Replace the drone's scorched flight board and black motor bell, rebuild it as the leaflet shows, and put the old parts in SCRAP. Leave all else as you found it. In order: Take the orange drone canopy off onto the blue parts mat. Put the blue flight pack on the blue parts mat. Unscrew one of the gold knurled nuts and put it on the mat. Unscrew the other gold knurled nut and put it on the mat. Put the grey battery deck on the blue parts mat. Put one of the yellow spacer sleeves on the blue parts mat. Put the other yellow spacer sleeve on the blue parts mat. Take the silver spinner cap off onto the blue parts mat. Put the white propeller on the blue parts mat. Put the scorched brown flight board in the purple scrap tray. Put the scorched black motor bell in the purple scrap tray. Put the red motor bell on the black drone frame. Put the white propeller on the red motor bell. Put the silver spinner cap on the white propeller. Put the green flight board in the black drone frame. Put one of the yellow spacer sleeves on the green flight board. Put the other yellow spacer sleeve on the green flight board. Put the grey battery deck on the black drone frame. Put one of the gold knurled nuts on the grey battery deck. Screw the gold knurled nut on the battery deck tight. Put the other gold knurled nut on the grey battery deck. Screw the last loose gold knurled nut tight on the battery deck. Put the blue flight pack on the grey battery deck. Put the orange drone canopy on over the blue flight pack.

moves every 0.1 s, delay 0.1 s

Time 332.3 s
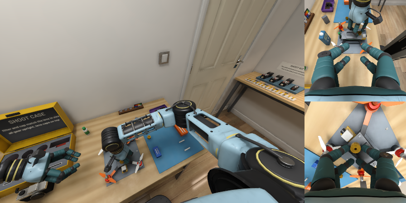C541 R465643303502600506405500531025t518480631i519521631m481509628r481490628e537578321 L423615287572562532541500409025t519521631i519479631m481479631r481521631e381562195

R501486500i500499500m500506502r500496502
R501489499m500508503r500493503
Rm500508503r500493503
Ri500499500m500506502r500494502
Rm500504501r500496501
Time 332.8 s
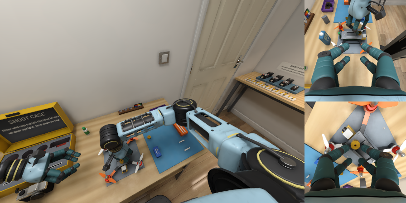C541 R465639303502600506405500531025t518479631i519521631m481517630r481483630e537576322 L423615287572562532541500409025t519521631i519479631m481479631r481521631e381561195

hold
R501499500500496500500t500506500i500495500m500496500r500504500
R498499500501477500500
R494499500501455500500t500506500i500495500
R491500499501439500500t500506500i500495500m500496500r500504500
R491500497501433500500i500495500m500496500r500504500
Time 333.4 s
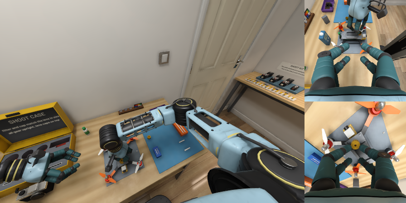C541 R464639303500600507400500508015t518485631i519516631m481515631r481485631e536575322 L423615287572562532541500409025t519521631i519479631m481479631r481521631e381561195

R492499495502431500500t500504498i500495498m500495498r500505498e496487503
R494500494502435501500t500514494i500480491m500480491r500520491e497487503
R496504495501454501500t500505498i500494498m500495498r500506498
R499508498500480500500t500509496i500486493m500487494r500513494
R503507502500515500500t500495502i500504503m500505503r500495503
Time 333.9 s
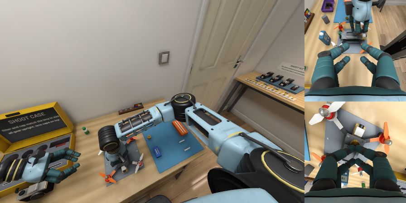C541 R460639301493600506436500423000t518494629i519506628m481506628r481494628e535570323 L423615287572562532541500409025t519521631i519479631m481479631r481521631e381561195

R507504504500543500500m500504503
R509504504500561500500t500493503i500505503
R511505504500567501500
R512505502500569501500t501493503i500507502e503513497
R512505500500569500500i500507503
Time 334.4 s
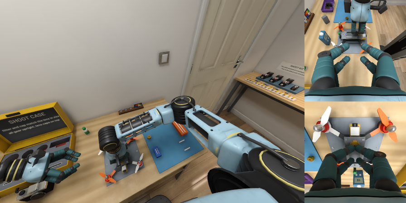C541 R462640303498600508405500468000t518492629i519506629m481510631r481490631e535574322 L423615287572562532541500409025t519521631i519479631m481479631r481521631e381562195

R512505498500569500500t501493504i500507503
R511505496500568500500t501492504i500507503
R511505493501568500500t501492504i500508504
R509505492501568499500t501491504i500508503e502516493
R507505490500568499500t501490504i500508503e501516492
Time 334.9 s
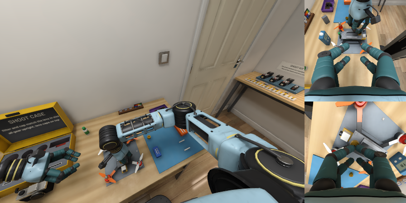C541 R466640302505600506423500564000t518492630i519508630m481510631r481489631e536580320 L423615287572562532541500409025t519521631i519479631m481479631r481521631e381561195

R505505490500568499500i500509503e501517491
R503506489500569499500t501489504e501519490
R501506489500569499500
R499506489500569499500t501489503i500508503
R497506490499568499500t501488503i500506502
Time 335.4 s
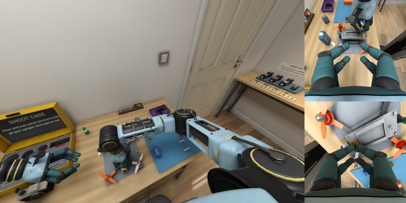C541 R467640298507600499515500599003t519492631i519511631m481510631r481489631e537587317 L423615287572562532541500409025t519521631i519479631m481479631r481521631e381562195

R495506491499568498500i500497499e500519487
R494505492499564498500i500495498e499517488
R495500495500546498500t501488504i500495498
R497496498
R499496499t500489504
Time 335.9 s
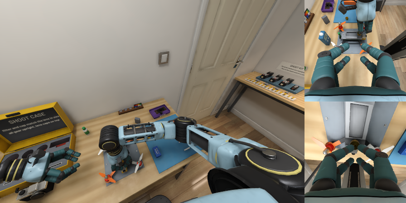C541 R465640294503600493589500546007t519490631i519512632m481510631r481489631e538594313 L423615287572562532541500409025t519521631i519479631m481479631r481521631e380562195

Rt499501500i500499500
R502498499500501500500t499508498
Rt499509497
Rt500506498
hold
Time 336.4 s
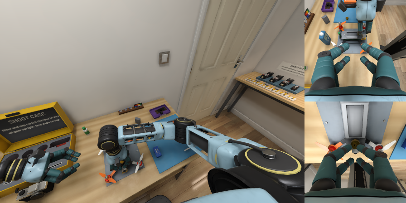C541 R465639294504600492592500540008t519487632i519511631m481510631r481489631e538594312 L423615287572562532541500409025t519521631i519479631m481479631r481521631e381561195

L501500500
hold
hold
R502500500
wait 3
R504500502500476500500
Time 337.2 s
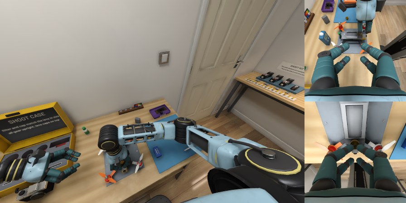C541 R465639294504600492592500540006t519489631i519511631m481510631r481489631e538594312 L423615287572562532541500409025t519521631i519479631m481479631r481521631e381561195

R507500504500451500500
R508500506500434500500
R507500507500430500500
R505499509500429500500e498479512
R503499510500428500500e498478512
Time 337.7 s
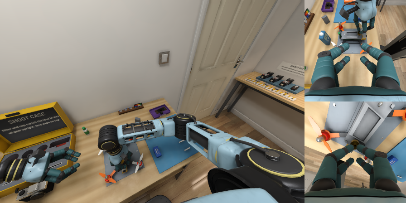C541 R467639296508600496548500588006t519489631i519511631m481510631r481489631e538590315 L423615287572562532541500409025t519521631i519479631m481479631r481521631e381561195

R501499510500428500500e497479511
R499500510500428500500e498481509
R497500509500429500500e497482508
R495499508500429500500
R493499506500429500500
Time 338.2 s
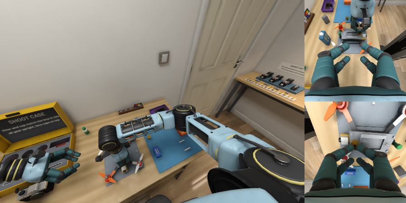C541 R467639301507600505444500583006t519489631i519511631m481510631r481489631e537581319 L423615287572562532541500409025t519521631i519479631m481479631r481521631e381562195

R492499504500428500500
R491500501500428500500
R491500499500428500500e497485504
R491499497500428500500e497485504
R492499496500429500500e496486503
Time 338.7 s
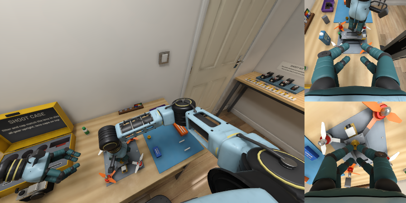C541 R463639303499600509401500488006t519489631i519511631m481510631r481489631e535575322 L423615287572562532541500409025t519521631i519479631m481479631r481521631e381561195

R493499494500429500500
R494499492500429500500
R497500490500428501500
R499500489500428501500
R501500489500428501500
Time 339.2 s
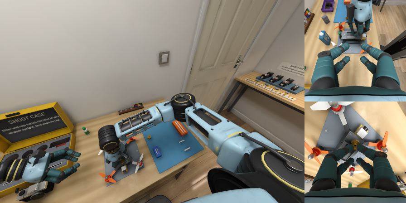C541 R459639300492600503464500407006t519489631i519511631m481510631r481489631e535570323 L423615287572562532541500409025t519521631i519479631m481479631r481521631e381562195

R503499489501428500500e496490501
R505499490501429500500e496490501
R507499491500429500500e496490501
R509500493500429500500
R510499495500428500500
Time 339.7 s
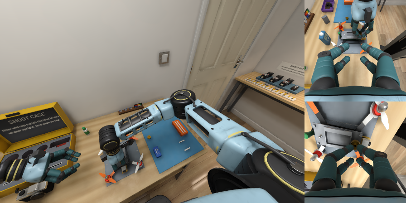C541 R460639295494600495566500425006t519489631i519511631m481510631r481489631e534566323 L423615287572562532541500409025t519521631i519479631m481479631r481521631e381562195

R511500496500428500500
R511500498500432500500
R508504499500452500500
R504508500500480500500
R499508500500517500500e499504499
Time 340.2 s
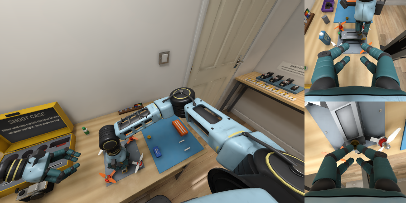C541 R464639294502600492599500517006t519489631i519511631m481510631r481489631e533565323 L423615287572562532541500409025t519521631i519479631m481479631r481521631e381561195

R495506500500546500500e500505499
R492506501499564500500e501507499
R492505503499571500500i500499500
R492505506499573500500
R494505507499573500500
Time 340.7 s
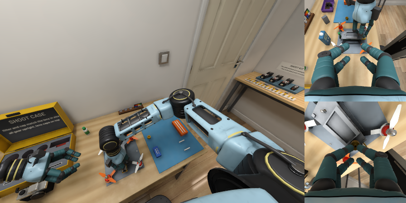C541 R461640294497600493591500459006t518489631i519511631m481510631r481489631e533566324 L423615287572562532541500409025t519521631i519479631m481479631r481521631e381562196

R496505509499573501500
R498505510499573501500e503509499
R500505510499573501500i500498500
R502505511499573501500
R504505510500573501500
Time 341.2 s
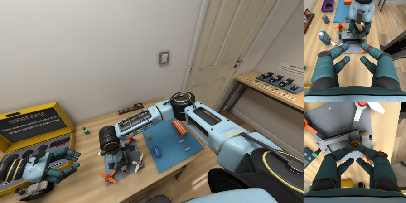C541 R459640298492600500506500400006t518489631i519511631m481510631r481489631e534569323 L423615287572562532541500409025t519521631i519479631m481479631r481521631e381562195

R506505509500574500500t501501500
R508505508500574500500e502512497
R510505507500573501500e503512497
R512505504500573501500e504512497
R512505502500573501500
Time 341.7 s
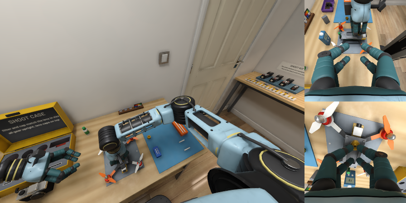C541 R461640302496600507414501449006t519489631i519511631m481510631r481489631e535573322 L423615287572562532541500409025t519521631i519479631m481479631r481521631e381562195

R512505500500573500500
R512505498501573500500i500498500
R511505495501573500500
R510505493501573500500e503519492
R508505492500573500500e502518492
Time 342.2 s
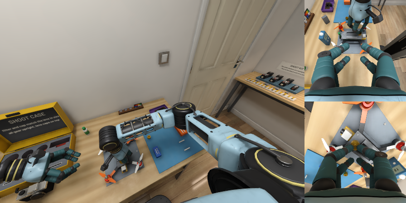C541 R466640302504600507415500552006t519489631i519511631m481510631r481489631e536580320 L423615287572562532541500409025t519521631i519479631m481479631r481521631e381562195

R506505490500574499500e502519491
R504505489500574499500i500497500e502520489
R502505489500573499500t500502500e502521488
R499505489500573499500e502521487
R497505490500573499500e501521486
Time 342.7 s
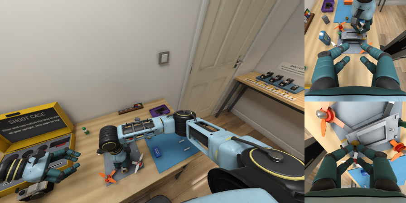C541 R468640298508600499508500600006t519489631i519511631m481510631r481489631e537588316 L423615287572562532541500409025t519521631i519479631m481479631r481521631e381562195

R495506491500573499500e501521485
R494505493499569499500e501520485
R496501495499549500500t501502499
R498497498499526500500
R500496499
